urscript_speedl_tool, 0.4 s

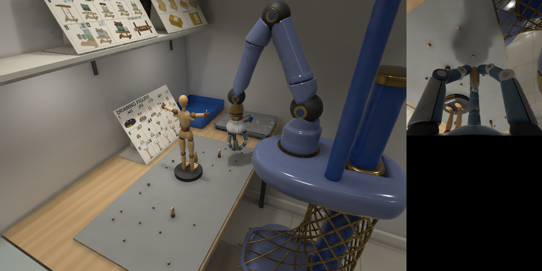R 139 617 950, 4 100 -2, 11 -2 -99, 13, tips 0 -15 146, 13 8 146, -12 7 145. Base. Camera 1514, -1 50 87, 100 3 0

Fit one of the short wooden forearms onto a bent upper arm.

speedl(in_tool([-0.066, 0.063, -0.263, 0.02, -0.03, 0.00]), a=5)
rq_move(255)
set_thumb([0.000, 0.000, 0.000])
set_index([0.000, 0.000, 0.000])
set_middle([0.000, 0.000, 0.000])
set_base([0.000, 0.000, 0.000])
